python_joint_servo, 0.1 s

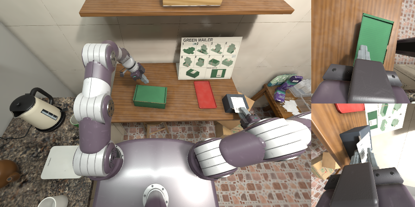R joints 75 50 42 79 -78 -67 -79, 363 -539 81, 94 -1 -35, 35 -2 94, 25. L joints -2 54 3 78 -142 -55 62, 547 61 146, -6 -50 -86, -100 7 2, 0. Torso joints 843. Base. Head 0 60. Camera 9 -2 792, 50 0 -87, 0 -100 0
right.servo_j([1.310, 0.867, 0.725, 1.381, -1.363, -1.175, -1.378])
right.gripper.move(0.025)
left.servo_j([-0.030, 0.949, 0.047, 1.357, -2.473, -0.952, 1.091])
left.gripper.move(0.000)
torso.move(0.843)
base.move(0.000, 0.000, 0.000)
head.move(-0.001, 1.048)

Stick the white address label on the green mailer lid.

right.servo_j([1.302, 0.872, 0.724, 1.375, -1.353, -1.172, -1.377])
left.servo_j([-0.031, 0.949, 0.047, 1.357, -2.474, -0.951, 1.091])
